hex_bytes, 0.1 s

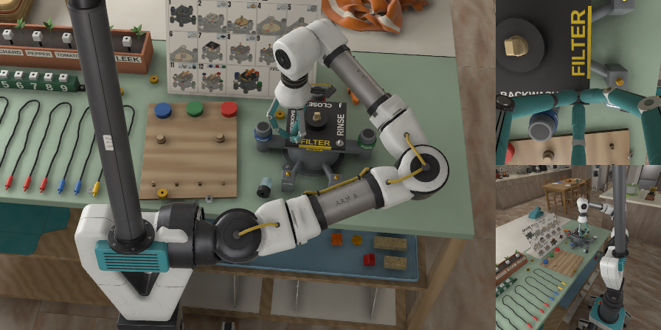R 77 1269 976, 0 100 1, -59 1 -81, 6, tips 0 -8 200, 8 5 200, -9 5 200. Base. Camera 1411, -2 82 57, 100 2 0

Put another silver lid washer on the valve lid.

7FF803817800800800FFF800800800800800800800800800800800800
